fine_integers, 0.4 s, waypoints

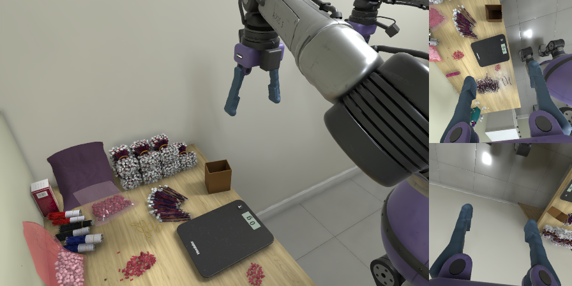R 443 42 360, 0 0 -100, 0 100 0, 100. L 356 458 377, 0 0 -100, 0 -100 0, 100. Camera -54 796 649, 70 -41 -59, -50 -87 2
44287,4150,35981,6,-31411,-15,10000,35551,45842,37731,31410,8,10,10000

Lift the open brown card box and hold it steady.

44150,8545,32562,-4551,-29027,-3816,10000,45401,45308,28925,31288,-3065,88,10000
